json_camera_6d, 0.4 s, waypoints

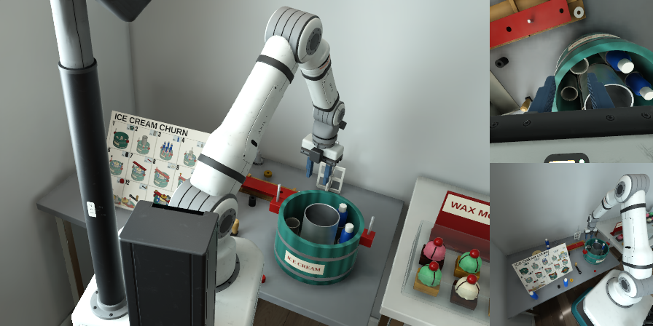R 215 39 1484, -5 81 59, 82 37 -44, 44. Base. Camera 1852, 6 -80 -59
{"arm": {"position": [0.215, 0.039, 1.484], "rotation": [0.577, -0.458, 0.676, 0.815, 0.375, -0.442], "gripper": 0.044}, "base": [0.000, 0.000, 0.000]}

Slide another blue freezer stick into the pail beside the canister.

{"arm": {"position": [0.103, -0.017, 1.561], "rotation": [0.577, -0.458, 0.677, 0.815, 0.379, -0.438], "gripper": 0.044}, "base": [0.000, 0.000, 0.000]}
